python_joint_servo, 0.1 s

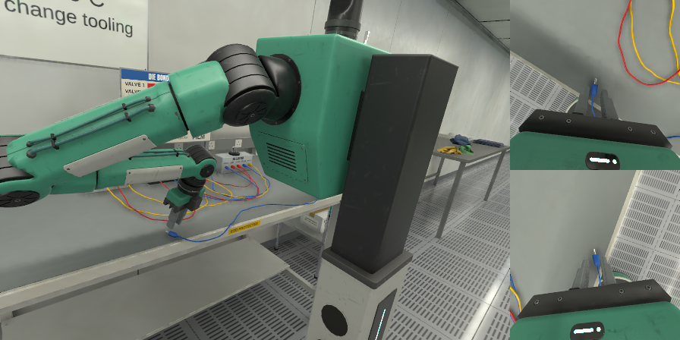R joints 75 87 -117 136 -142 74 -54, 327 -442 52, 16 -30 -94, -87 -49 1, 22. L joints 44 56 -89 143 26 -95 110, 336 233 50, 32 15 -94, 39 -92 -1, 22. Torso joints 736. Base. Camera -347 573 457, 70 -65 -29, -65 -75 11
right.servo_j([1.309, 1.510, -2.049, 2.382, -2.476, 1.294, -0.942])
right.gripper.move(0.022)
left.servo_j([0.763, 0.982, -1.554, 2.489, 0.446, -1.663, 1.914])
left.gripper.move(0.022)
torso.move(0.736)
base.move(0.000, 0.000, 0.000)

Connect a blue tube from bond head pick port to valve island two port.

right.servo_j([1.301, 1.505, -2.053, 2.376, -2.486, 1.287, -0.939])
left.servo_j([0.757, 0.978, -1.556, 2.481, 0.439, -1.660, 1.917])
